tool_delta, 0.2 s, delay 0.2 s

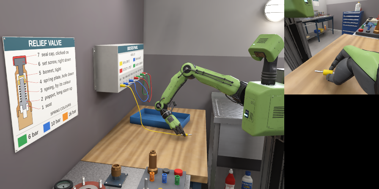R 259 567 1438, 58 82 2, 8 -3 -100, 3, tips 15 35 124, 16 61 125, 7 45 62, -10 43 56. Base. Camera 599, 0 22 98, 100 -1 0

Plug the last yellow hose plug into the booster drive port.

R506500491497500498497t500506498i501494498m500499502r500499501 B500500500
